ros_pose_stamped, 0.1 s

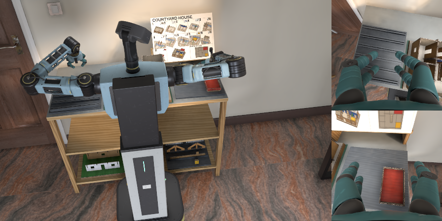R 436 -469 151, 70 6 -71, 7 -100 -1, 112, tips 19 -66 131, 19 66 131, -19 66 132, -19 -65 131. L 450 338 261, 52 9 -85, 18 -98 0, 35, tips 19 26 131, 19 -26 131, -19 -26 131, -19 26 131. Base. Camera -1292 -37 1307, 76 -6 -65, -12 -99 -4
right_pose: {position: {x: 0.4358, y: -0.4693, z: 0.1508}, orientation: {x: -0.923, y: -0.032, z: -0.382, w: 0.018}}
right_gripper: {position: 0.1117}
right_thumb: {thumb_x: 0.0186, thumb_y: -0.0665, thumb_z: 0.1307}
right_index: {index_x: 0.0186, index_y: 0.0662, index_z: 0.1311}
right_middle: {middle_x: -0.0186, middle_y: 0.0656, middle_z: 0.1315}
right_ring: {ring_x: -0.0186, ring_y: -0.0654, ring_z: 0.1315}
left_pose: {position: {x: 0.4498, y: 0.3378, z: 0.2611}, orientation: {x: -0.958, y: -0.085, z: -0.274, w: 0.024}}
left_gripper: {position: 0.0354}
left_thumb: {thumb_x: 0.0185, thumb_y: 0.0256, thumb_z: 0.1311}
left_index: {index_x: 0.0186, index_y: -0.0260, index_z: 0.1308}
left_middle: {middle_x: -0.0186, middle_y: -0.0258, middle_z: 0.1308}
left_ring: {ring_x: -0.0186, ring_y: 0.0262, ring_z: 0.1307}
base: {forward: 0.0000, left: 0.0000, turn_left: 0.000}

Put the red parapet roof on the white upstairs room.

right_pose: {position: {x: 0.4276, y: -0.4934, z: 0.1092}, orientation: {x: -0.924, y: 0.017, z: -0.382, w: -0.002}}
right_thumb: {thumb_x: 0.0186, thumb_y: -0.0659, thumb_z: 0.1308}
right_middle: {middle_x: -0.0186, middle_y: 0.0658, middle_z: 0.1314}
right_ring: {ring_x: -0.0186, ring_y: -0.0656, ring_z: 0.1314}
left_pose: {position: {x: 0.4498, y: 0.3380, z: 0.2610}, orientation: {x: -0.958, y: -0.085, z: -0.274, w: 0.024}}
left_gripper: {position: 0.0358}
left_thumb: {thumb_x: 0.0185, thumb_y: 0.0262, thumb_z: 0.1311}
left_index: {index_x: 0.0186, index_y: -0.0263, index_z: 0.1308}
left_middle: {middle_x: -0.0186, middle_y: -0.0261, middle_z: 0.1308}
left_ring: {ring_x: -0.0186, ring_y: 0.0264, ring_z: 0.1307}
base: {forward: -0.0001, left: 0.0001, turn_left: 0.000}
